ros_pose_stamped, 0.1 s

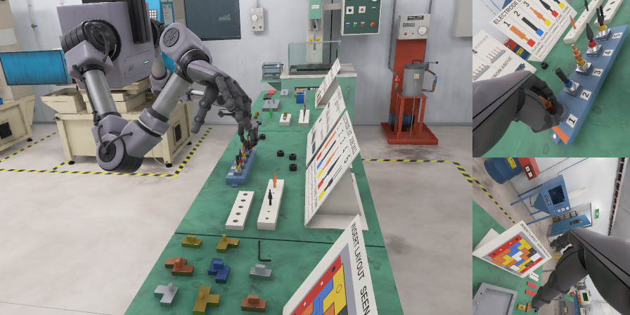R 483 -505 443, 2 -57 -82, 96 -23 19, 96, tips 15 -12 123, 26 105 124, 5 106 125, -16 106 122, -40 102 103. L 370 394 67, 0 2 -100, -88 48 1, 25, tips 15 -28 124, 22 -69 125, 5 -67 125, -11 -40 62, -27 -38 57. Base. Camera 670 -1210 666, -20 90 -38, 98 19 -6
right_pose: {position: {x: 0.4829, y: -0.5052, z: 0.4429}, orientation: {x: 0.765, y: 0.569, z: -0.170, w: 0.249}}
right_gripper: {position: 0.0960}
right_thumb: {thumb_x: 0.0150, thumb_y: -0.0120, thumb_z: 0.1231}
right_index: {index_x: 0.0259, index_y: 0.1054, index_z: 0.1244}
right_middle: {middle_x: 0.0050, middle_y: 0.1062, middle_z: 0.1253}
right_ring: {ring_x: -0.0161, ring_y: 0.1062, ring_z: 0.1217}
right_little: {little_x: -0.0397, little_y: 0.1020, little_z: 0.1032}
left_pose: {position: {x: 0.3696, y: 0.3941, z: 0.0665}, orientation: {x: -0.509, y: 0.861, z: 0.007, w: 0.003}}
left_gripper: {position: 0.0246}
left_thumb: {thumb_x: 0.0148, thumb_y: -0.0285, thumb_z: 0.1238}
left_index: {index_x: 0.0224, index_y: -0.0691, index_z: 0.1254}
left_middle: {middle_x: 0.0050, middle_y: -0.0671, middle_z: 0.1249}
left_ring: {ring_x: -0.0114, ring_y: -0.0400, ring_z: 0.0624}
left_little: {little_x: -0.0271, little_y: -0.0379, little_z: 0.0567}
base: {forward: 0.0000, left: 0.0000, turn_left: 0.000}

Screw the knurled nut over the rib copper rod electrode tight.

right_pose: {position: {x: 0.4827, y: -0.5058, z: 0.4431}, orientation: {x: 0.765, y: 0.569, z: -0.170, w: 0.250}}
left_pose: {position: {x: 0.3694, y: 0.3944, z: 0.0671}, orientation: {x: -0.300, y: 0.954, z: 0.002, w: 0.002}}
left_gripper: {position: 0.0096}
left_thumb: {thumb_x: 0.0156, thumb_y: -0.0415, thumb_z: 0.1204}
left_index: {index_x: 0.0215, index_y: -0.0601, index_z: 0.1234}
left_middle: {middle_x: 0.0050, middle_y: -0.0601, middle_z: 0.1225}
left_ring: {ring_x: -0.0113, ring_y: -0.0400, ring_z: 0.0611}
left_little: {little_x: -0.0271, little_y: -0.0379, little_z: 0.0550}
base: {forward: -0.0001, left: -0.0002, turn_left: 0.000}
